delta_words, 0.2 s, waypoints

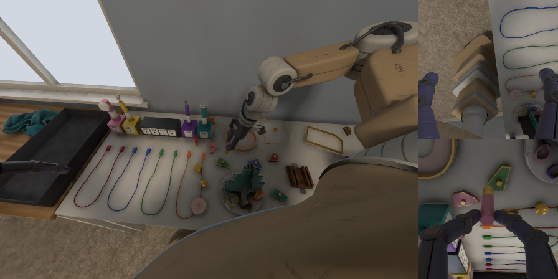R 79 472 348, -28 96 6, -16 2 -99, 14, tips 0 -17 145, 0 14 146. L -340 288 70, 0 100 0, 20 0 98, 126, tips 0 75 146, 0 -74 147. Base. Head -29 52. Camera 609, 0 79 62, 100 0 0

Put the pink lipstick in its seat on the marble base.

R down 1 near 8 tipaway 3 ccw 16 tipright 4 close 14t500512495i500482492 L right 0 tipaway 0t500500500i500500500 B500500500
